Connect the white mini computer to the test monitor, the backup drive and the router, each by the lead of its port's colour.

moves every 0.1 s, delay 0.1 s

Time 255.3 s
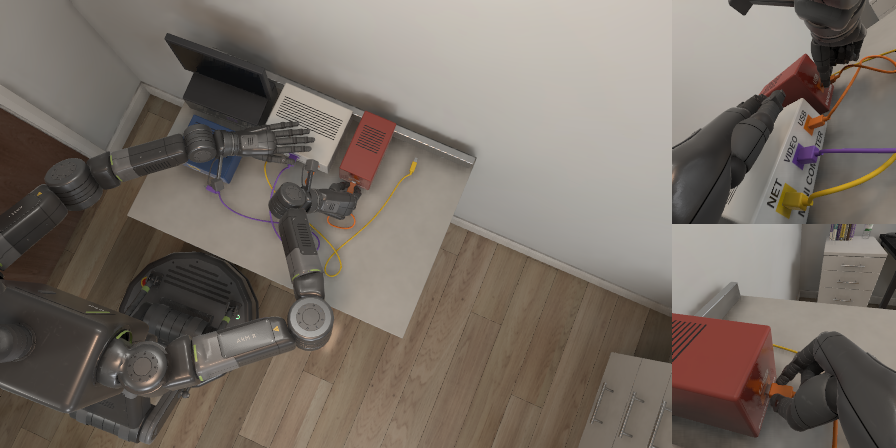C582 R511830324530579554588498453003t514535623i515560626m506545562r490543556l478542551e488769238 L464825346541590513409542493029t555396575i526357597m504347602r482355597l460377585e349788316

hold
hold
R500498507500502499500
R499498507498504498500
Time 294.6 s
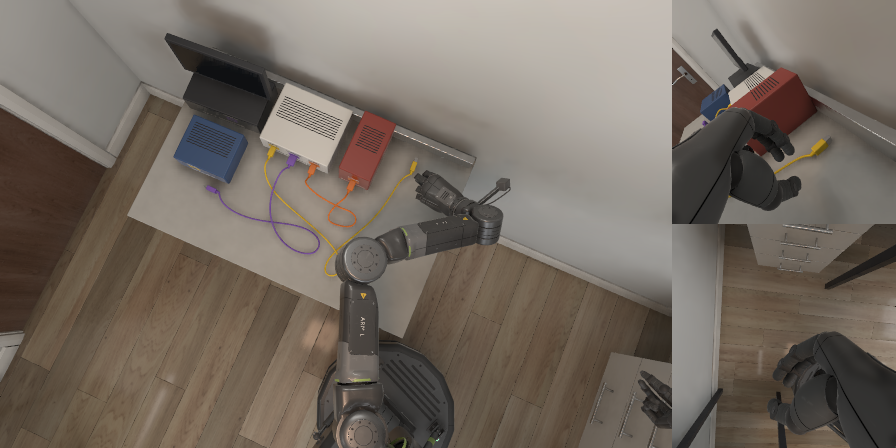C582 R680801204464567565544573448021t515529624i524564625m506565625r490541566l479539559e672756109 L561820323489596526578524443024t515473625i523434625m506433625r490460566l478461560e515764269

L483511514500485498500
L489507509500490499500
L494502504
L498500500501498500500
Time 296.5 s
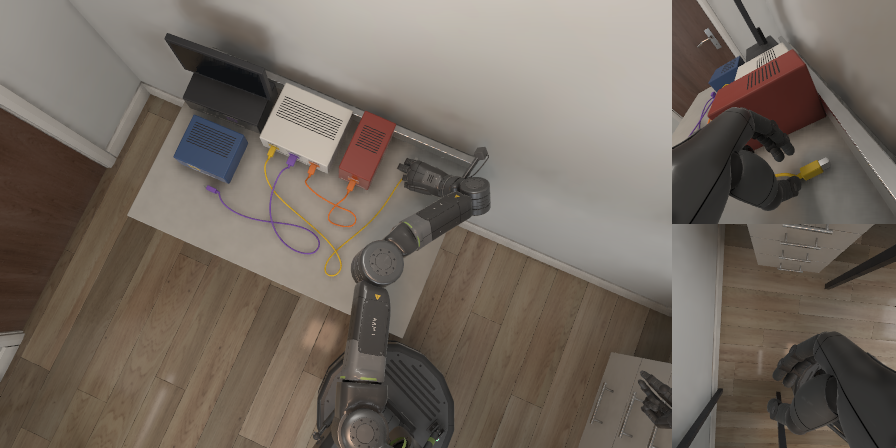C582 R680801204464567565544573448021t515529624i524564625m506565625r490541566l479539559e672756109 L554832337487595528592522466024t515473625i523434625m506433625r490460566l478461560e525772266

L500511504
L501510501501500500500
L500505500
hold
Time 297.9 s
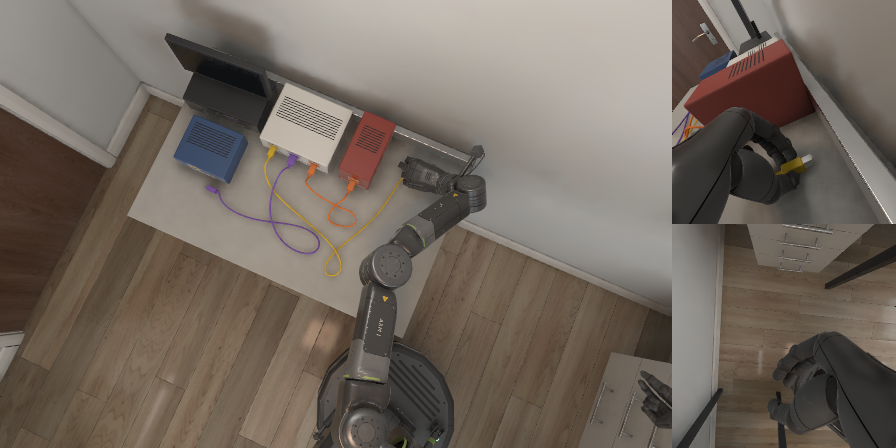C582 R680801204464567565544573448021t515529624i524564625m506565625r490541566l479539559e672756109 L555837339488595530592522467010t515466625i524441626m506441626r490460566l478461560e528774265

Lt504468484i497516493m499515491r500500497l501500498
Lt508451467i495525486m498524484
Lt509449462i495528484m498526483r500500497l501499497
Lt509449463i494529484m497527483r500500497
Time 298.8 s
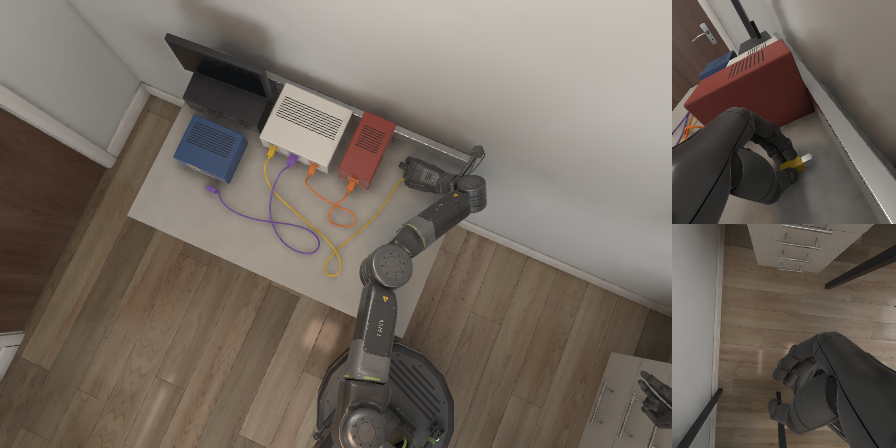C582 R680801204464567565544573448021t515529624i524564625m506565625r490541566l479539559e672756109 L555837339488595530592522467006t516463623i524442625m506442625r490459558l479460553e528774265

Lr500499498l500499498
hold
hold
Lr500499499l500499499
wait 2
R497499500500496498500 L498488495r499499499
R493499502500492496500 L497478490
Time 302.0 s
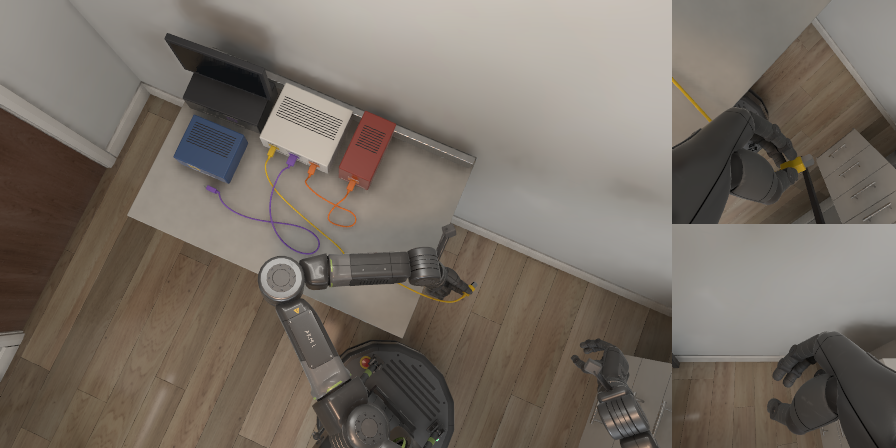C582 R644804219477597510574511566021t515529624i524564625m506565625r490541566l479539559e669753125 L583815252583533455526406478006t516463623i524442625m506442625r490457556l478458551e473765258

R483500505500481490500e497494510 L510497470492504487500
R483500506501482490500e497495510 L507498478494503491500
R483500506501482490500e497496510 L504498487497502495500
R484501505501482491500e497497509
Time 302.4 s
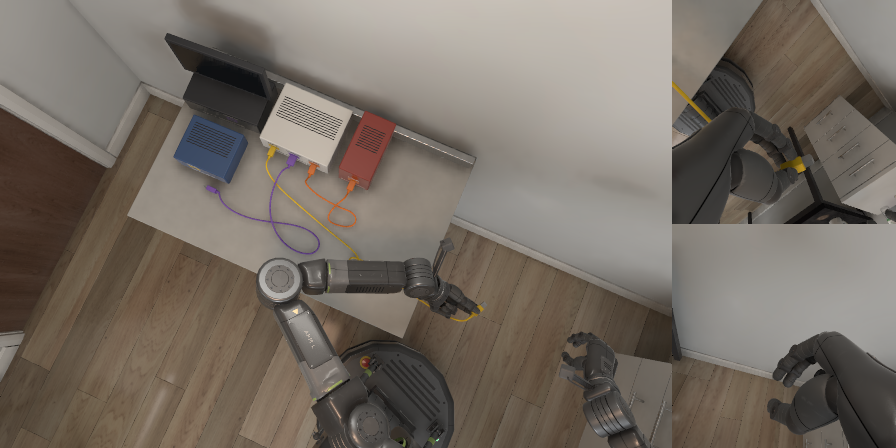C582 R638805222488599506556502583021t515529624i524564625m506565625r490541566l479539559e668751129 L586814243584518449513402486006t516463623i524442625m506442625r490457556l478458551e472767257

R484500505501482490500 L501498498500500499500
R485500504501483491500
R487501503500485492500
R490500502500489495500
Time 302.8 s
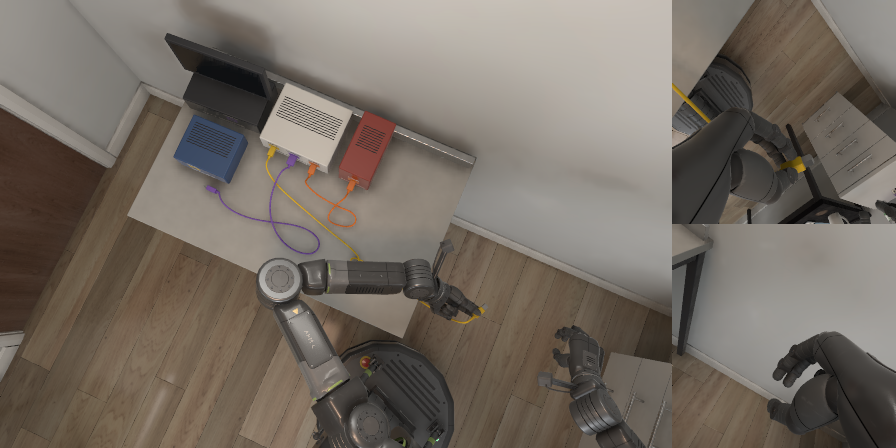C582 R633805224498600505537496593021t515529624i524564625m506565625r490541566l479539559e667750131 L586814243584517449512402486006t516463623i524442625m506442625r490457556l478458551e472766257

R494499501500494497500
hold
hold
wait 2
Lt508451464i494530483
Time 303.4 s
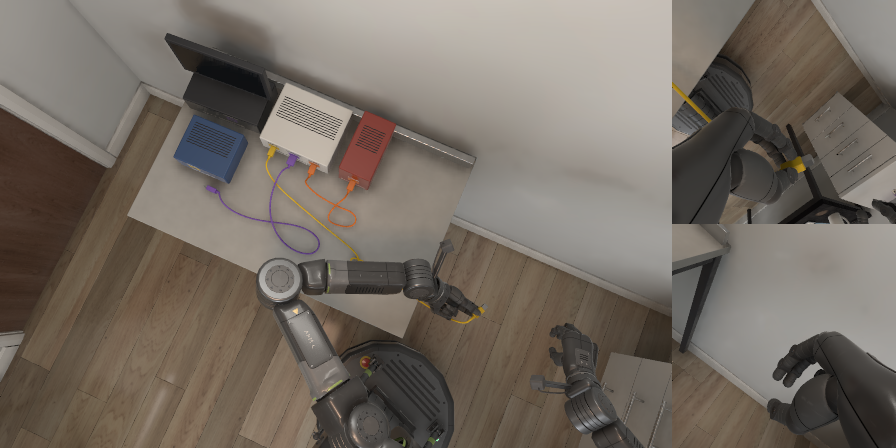C582 R631805225502600505530495595021t515529624i524564625m506564625r490541566l479539559e667750133 L586814243584517449512402486006t515463623i524442625m506442625r490457556l478458551e472766257

R502500498
hold
hold
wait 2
B499503501
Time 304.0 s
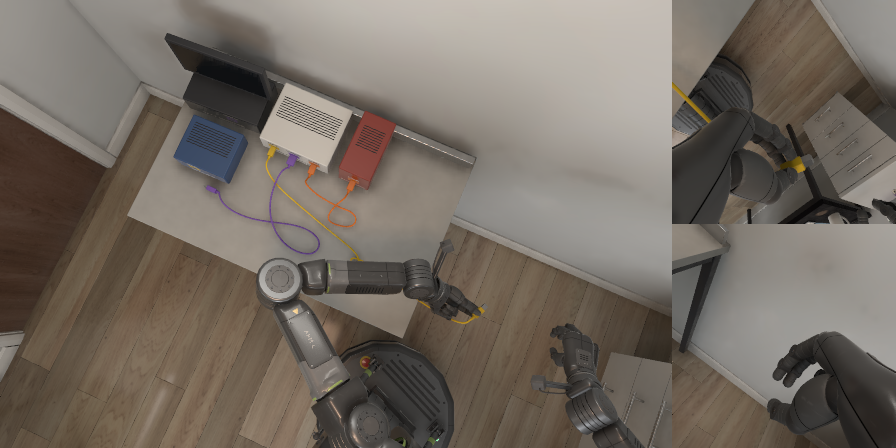C582 R631805224502600505530495595021t515529624i524564625m506565625r490541566l479539559e667750132 L586814243584517449512402486006t515463623i523442625m506442625r490457556l478458551e472766257

B497510504
B495520507
B492529510
R496498502 B490536513
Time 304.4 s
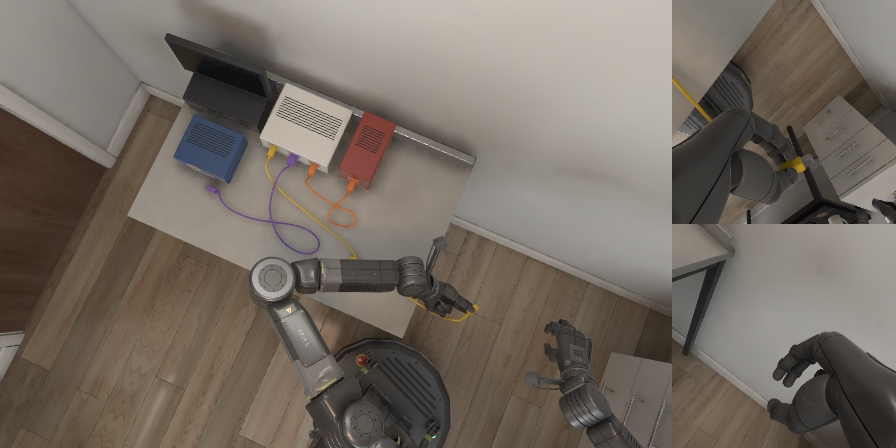C582 R624806229501600505528495596021t515529624i524564625m506564625r490541566l479539559e661750139 L579814247585518451512402486006t515463623i523442625m506442625r490457556l478458551e463766260

B487544516
B486549518
B485554519
R499499499 B484557521
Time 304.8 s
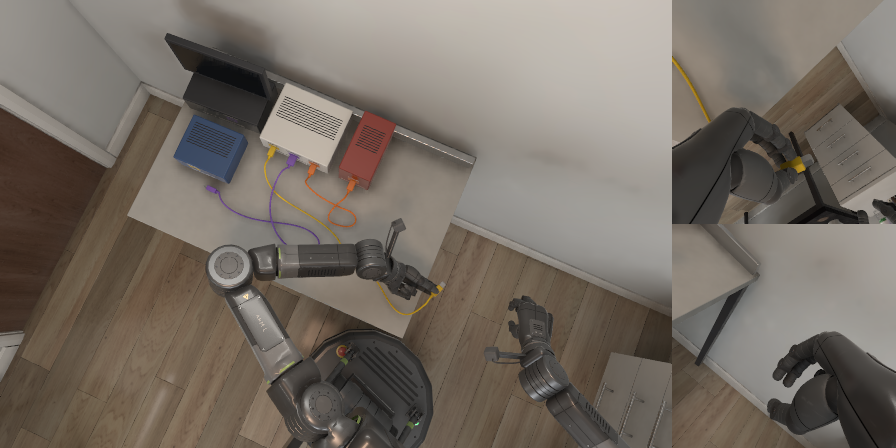C582 R600805244501600505523495597021t515529624i524564625m506565625r490541566l479539559e642750155 L554814260588517455513402487006t515463623i523442625m506442625r490457556l478458551e439766266

B482560522
B482561522
B482562522
B483559521
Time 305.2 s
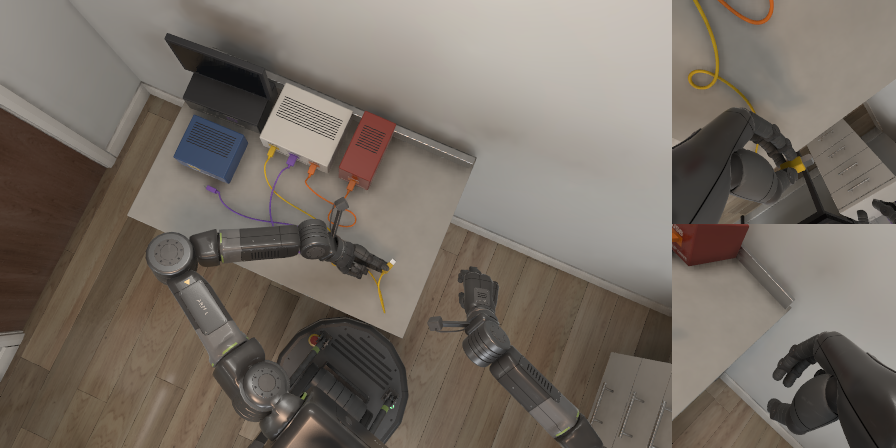C582 R570805261501600505517495598021t515529624i524564625m506565625r490541566l479539559e618750174 L523814273590517461513402488006t515463623i523442625m506442625r490457556l478458551e408766272

B484556520
L501499498 B486551518
B487547517
B489539515
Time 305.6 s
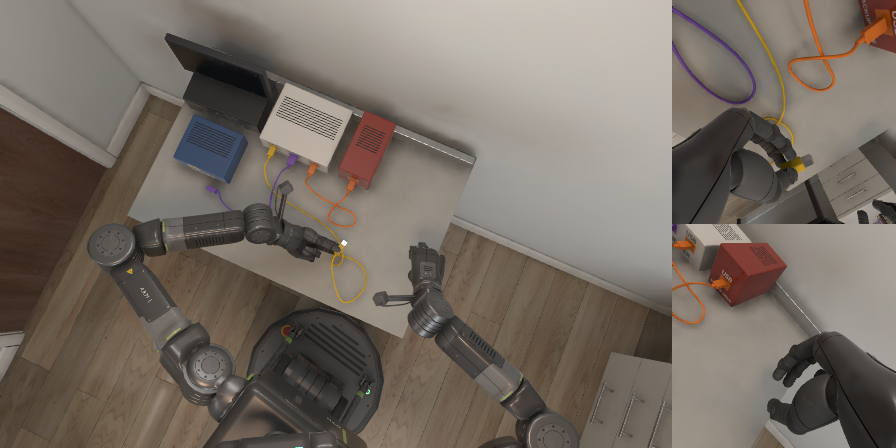C582 R543805274501600505512495599021t515529624i524564625m506565625r490541566l479539559e596750190 L495814283592517466514402489006t515463623i523442625m506442625r490457556l478458551e380767275

B491532512
B493524508
B495516505
hold
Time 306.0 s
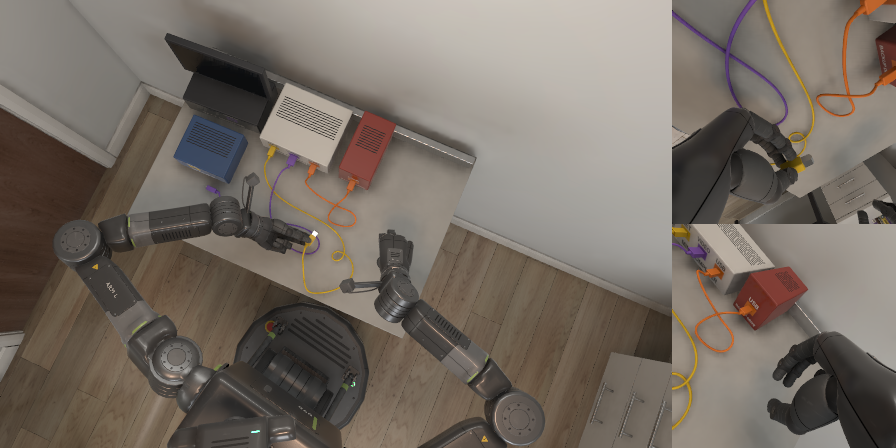C582 R529805279501600505509495599021t515529624i524564625m506565625r490541566l479539559e585750196 L481814287593517469514402489006t515463623i523442625m506442625r490457556l478458551e367767276

B500505502
B500510504
B499520507
B498529510
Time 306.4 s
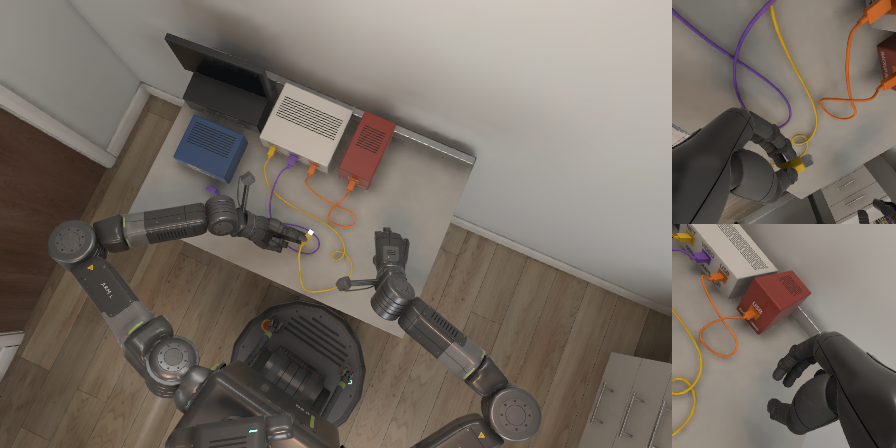C582 R526805281500600505508495600021t515529624i524564625m506564625r490541566l479539559e581750201 L478814289594518470515402489006t515463623i523442625m506442625r490457556l478458551e362766277

B498537512
B497544515
B496550517
L500499499 B496553519
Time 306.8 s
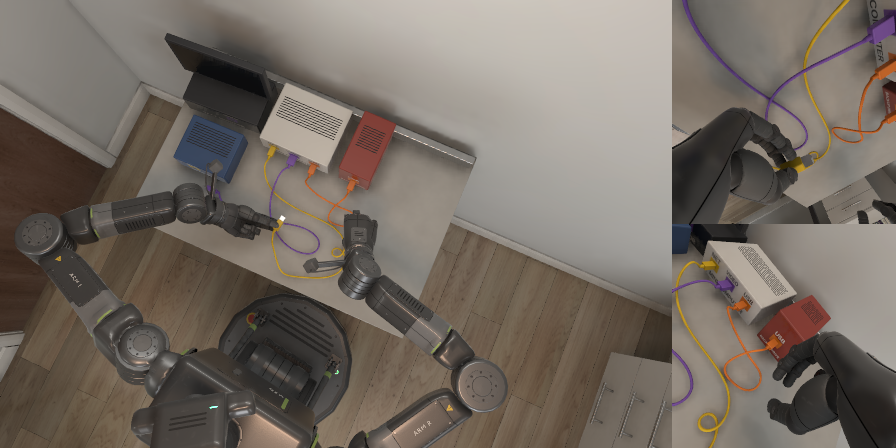C582 R505805293500600505503495600021t515529624i524564625m506565625r490541566l479539559e564750214 L456814299595517474515402490006t515463623i523442625m506442625r490457556l478458551e342766282

B496557520
B496559521
B496561521
B495561521
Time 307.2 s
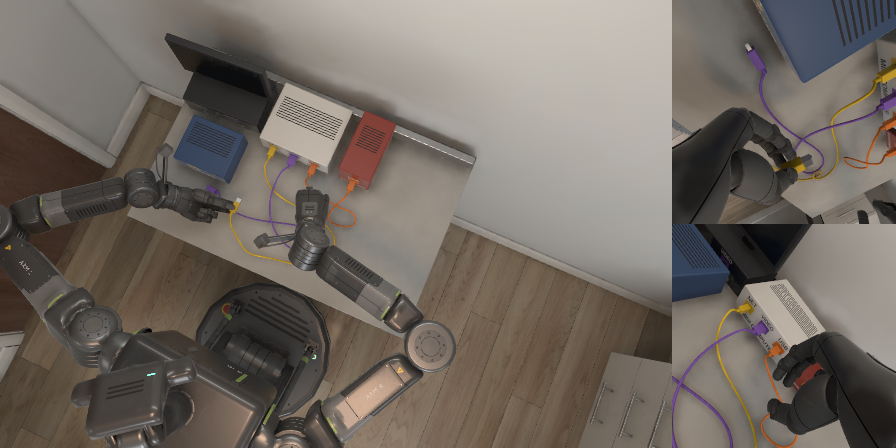C582 R480805306500600505498495600021t515529624i524564625m506565625r490541566l479539559e546750228 L431814309596517479516402491006t515463623i523442625m506442625r490457556l478458551e322766285

B495559520
B496556519
B497552518
B497548517
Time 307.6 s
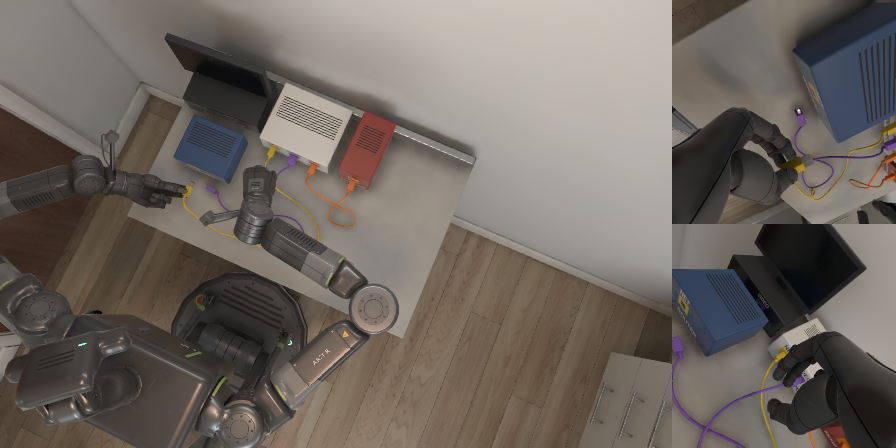C582 R447805320500600505491495600021t515529624i524564625m506565625r490541566l479539559e516750248 L398814320597517485516402492006t515463623i523442625m506442625r490457556l478458551e287767289

B497541514
B498535512
B498526509
B499518506
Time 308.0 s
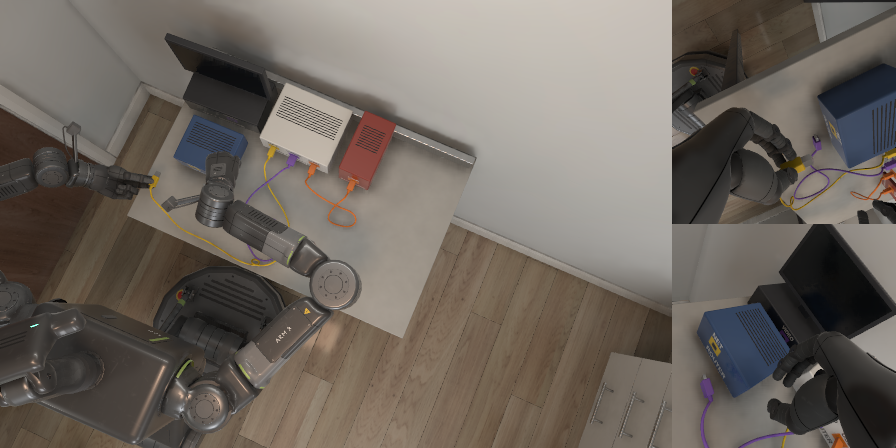C582 R429805327500600505488495599021t515529624i524564625m506565625r490541566l479539559e500750258 L380814325598517489516402493006t515463623i523442625m506442625r490457556l478458551e270767290

B499509503
hold
hold
hold
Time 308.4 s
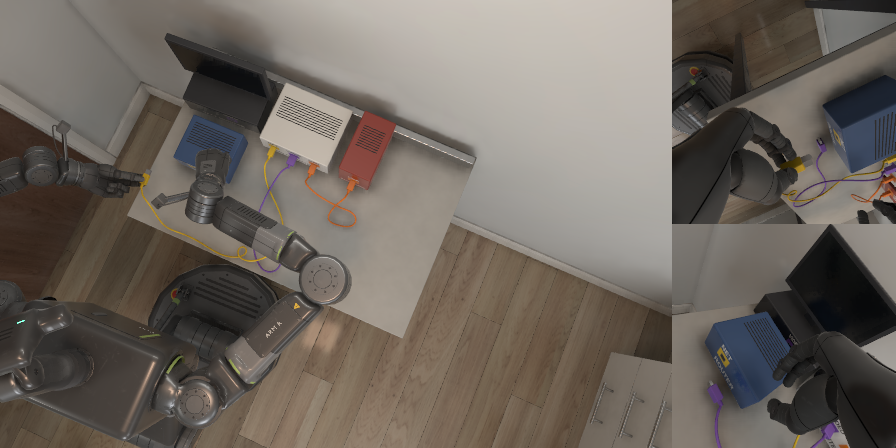C582 R427805327499600505487495599021t515529624i524564625m506565625r490541566l479539559e498750259 L378814325598517489517402492006t515463623i523442625m506442625r490457556l478458551e268767290

hold
hold
hold
hold
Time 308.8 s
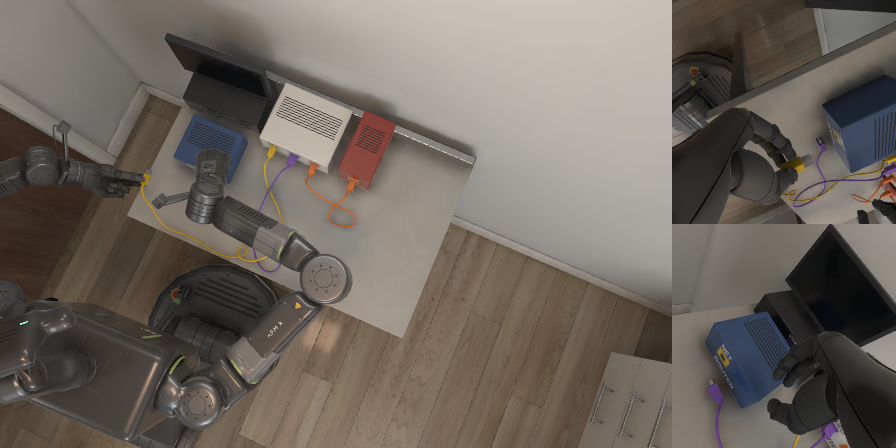C582 R426805328500600505487495599021t515529624i524564625m506565625r490541566l479539559e497750259 L377814325598517489516402493006t515463623i523442625m506442625r490457556l478458551e268766290

hold
hold
hold
Lt508451465i494531482
Rt506503501i501506501m500501501
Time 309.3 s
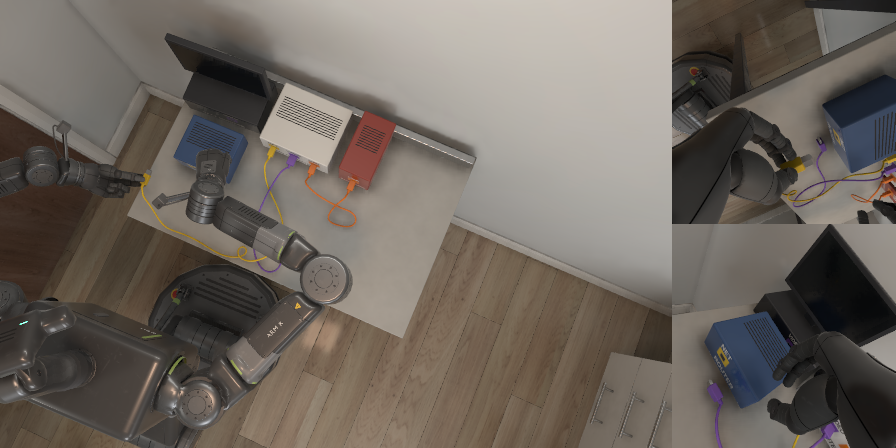C582 R426805328500600505487495599021t515529624i524564625m506564625r490541566l479539559e497750259 L377814325598517489516402493006t515463623i523442625m506442625r490457556l478458551e268767290

Rt530516496i502526501m500515503r500497507l500500502
Rt546534483i503552491m500542504r498509535l499501517
Rt542549467i502561478m499566491r493553553l492526542
Rt515554458i500549473m498568473r493597527l482570532
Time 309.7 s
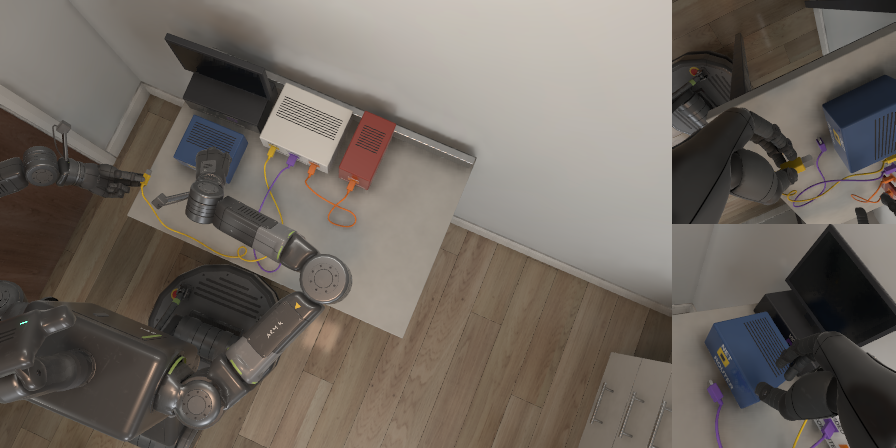C582 R426805328500600505487495599034t556552615i527605622m507596631r489542592l478538572e497750259 L377814325598517489516402493006t515463623i524442625m506442625r490457556l478458551e268766290

Rt490544464i500525482r495591492l483577507
Rt488523481i500510490l488549486
Rt495507495m499506494l499516489
Rt497502500r500504495l500507493
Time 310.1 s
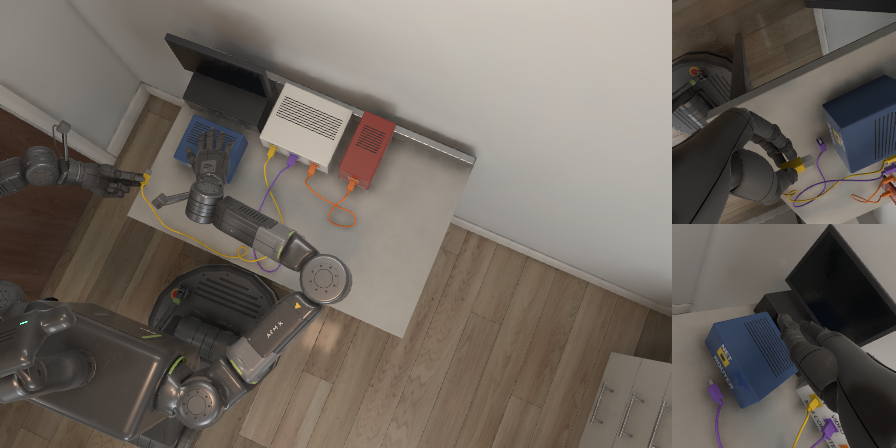C582 R426805328500600505487495599030t558603574i527642598m505652603r483643600l460616591e497750259 L377814325598517489516402493006t515463623i524442625m506442625r490457556l478458551e268766290

R501502501501498501500t497501501m500501499l500505495 L505501499
R500508504503494501500t497501500 L513505499
R500516509506490502500t501500500 L524511499
R499522514508486503500t500500499l500501499 L535515500
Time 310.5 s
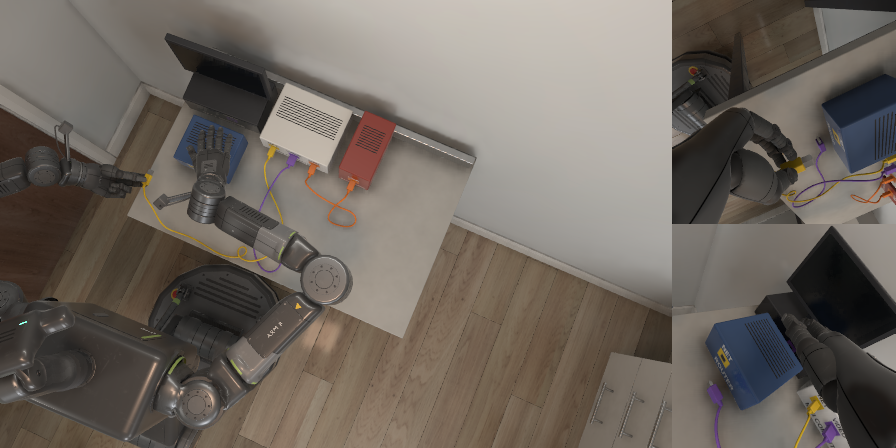C582 R426807329498600507482492598030t555604575i527643597m504653602r483645597l460622586e498753258 L380815325598517489516402493006t515463623i524442625m506442625r490457556l478458551e270769293

R499526517510484505500 L540519500
R498527518511482505500t497501500 L539520501
R498527518511482505500t494502500 L530520502
R498527518511482504500t498501500 L521518503
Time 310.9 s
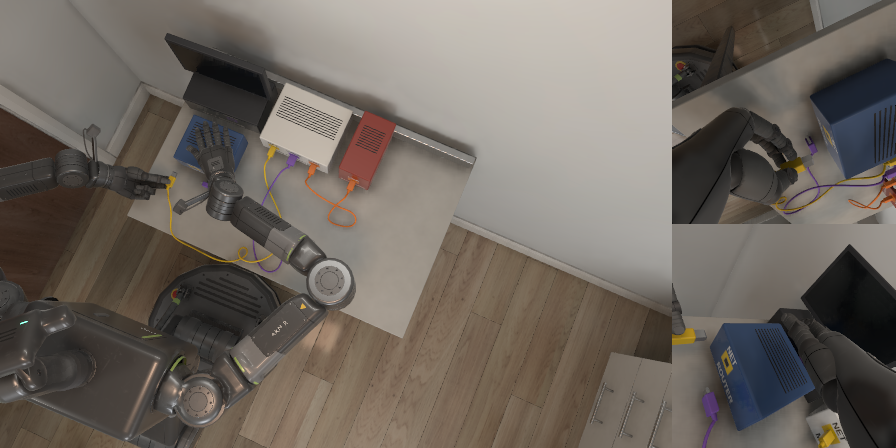C582 R425817336490598519462479590030t555604574i527643597m504653602r483645597l460623585e500762257 L395823326598517489516402493006t515463623i524442625m506442625r490457556l478458551e281778302

R498529516510484504500t502499500 L511516503
R498531514509485504500t503499500 L505514503
R499529510506490503500 L502510502
R500525505504495502500
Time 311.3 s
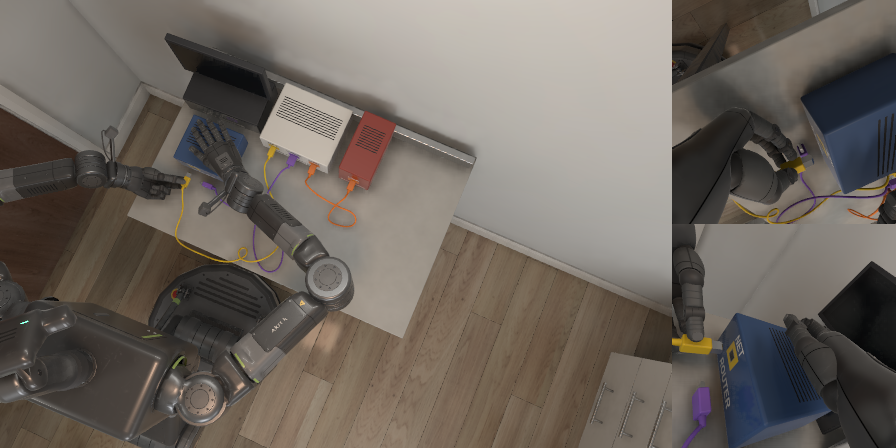C582 R424829343480594527445466577030t555604574i527643597m504653602r483645597l460623585e497767259 L399830328598517489516402493006t515463623i524442625m506442625r490457556l478458551e285782303

R499520500 L501500500
R500517499
R500516500500500500500
R500518500r500499501
